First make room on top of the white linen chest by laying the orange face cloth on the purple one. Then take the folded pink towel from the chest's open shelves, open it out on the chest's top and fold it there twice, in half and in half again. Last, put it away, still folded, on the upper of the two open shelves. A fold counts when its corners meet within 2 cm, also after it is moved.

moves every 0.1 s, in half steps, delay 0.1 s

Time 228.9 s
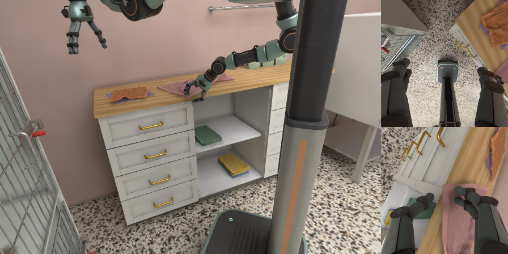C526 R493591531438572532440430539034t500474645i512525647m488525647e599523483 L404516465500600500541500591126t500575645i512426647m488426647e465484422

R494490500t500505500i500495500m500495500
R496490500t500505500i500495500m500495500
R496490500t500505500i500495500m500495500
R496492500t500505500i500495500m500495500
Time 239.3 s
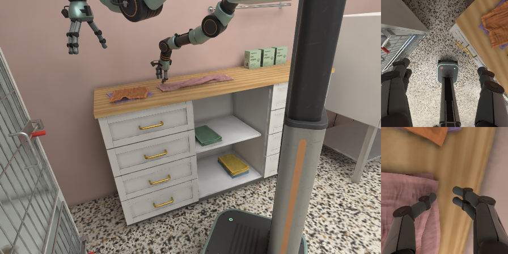C526 R449582592469586540457449575031t500476645i512524646m488524647e528506522 L404516465500600500541500591126t500575645i512426647m488426647e466484422

R489502478500500500500
R485496474496500498500
R487494476
R490488480496500498500t500500501
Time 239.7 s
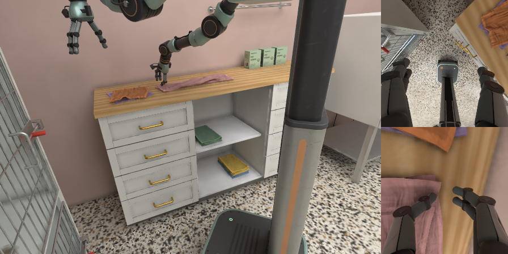C526 R446582588469587539457450575031t500476645i512524646m488524647e526506520 L404516465500600500541500591126t500575645i512426647m488426647e466484422

R494480484
R496468492498500496500
R502464494498502494500
R508454494498502492500
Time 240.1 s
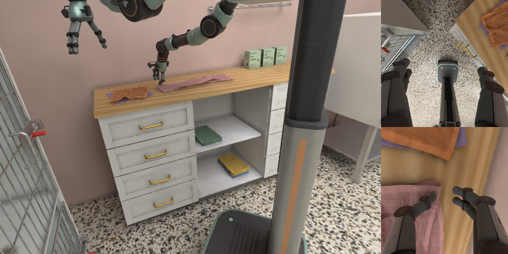C526 R444578586471588538456453576031t500476646i512524646m488524647e525506520 L404516465500600500541500591126t500575645i512426647m488426647e466484422

R522454490494500490500
R542454485488498488500
R558460481484496486500
R552474483486496488500
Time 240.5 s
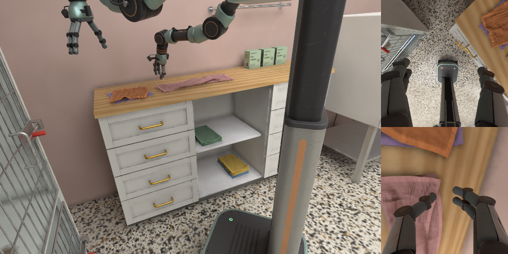C526 R451569584478592532452461579031t500476646i512524646m488524647e531509521 L404516465500600500541500591126t500575645i512426647m488426647e466484422

R536486487490496492500
R518494490
hold
hold
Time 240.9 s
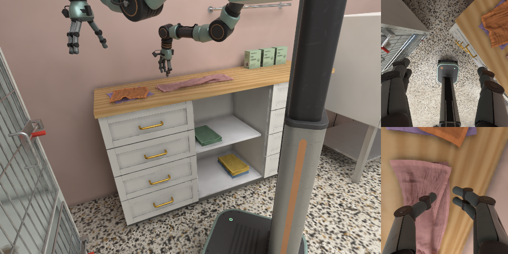C526 R457567581482595526448469580031t500476646i512524646m488524647e535510522 L404516465500600500541500591126t500575645i512426647m488426647e466484422

hold
R502498486
R501502468502502502500
R497514444502504506500
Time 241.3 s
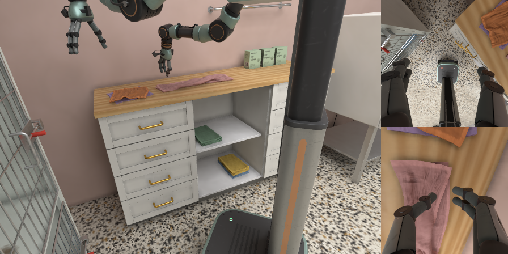C526 R457567580482595526448468580031t500476646i512524646m488524647e536512520 L404516465500600500541500591126t500575645i512426647m488426647e466484422

R496526426502504508500
R497538434502504506500
R499544450502502504500
R499542474
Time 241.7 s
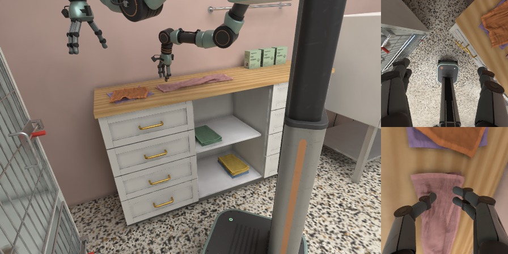C526 R456574567479594528452465581031t500476646i512524646m488524647e539518511 L404516465500600500541500591126t500575645i512426647m488426647e466484422

R500540488
R498530498
R496526500498502502500
R484514504498508504500
